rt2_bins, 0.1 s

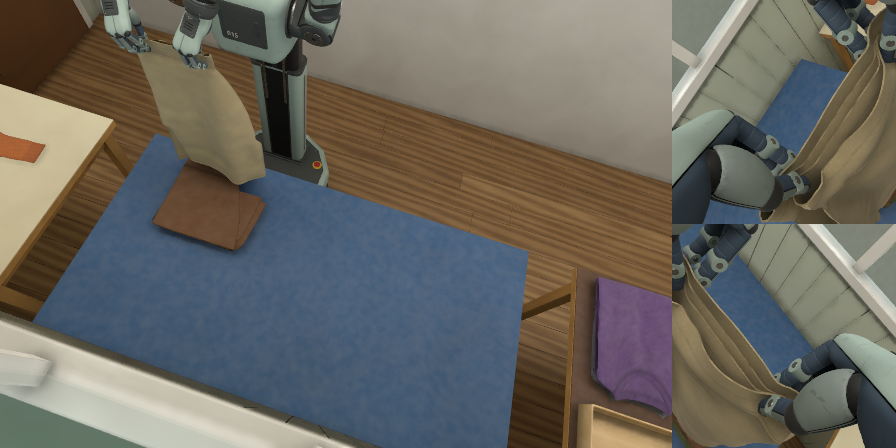R 432 -83 515, -20 17 -96, 96 24 -16, 0, tips 13 32 104, 18 43 106, 4 43 106, -11 39 102. L 432 41 519, -20 -6 -98, -95 24 18, 0, tips 13 -30 105, 18 -42 106, 4 -42 106, -11 -39 102. Base. Camera 1014 499 1175, -42 -6 -91, -30 95 7

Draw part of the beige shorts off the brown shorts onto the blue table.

0 131 128 125 128 128 128 255 128 128 128 128 128 128 128 128 128 128 128 128 130 129 125 128 128 128 255 128 128 128 128 128 128 128 128 128 128 128 128 128 128 128
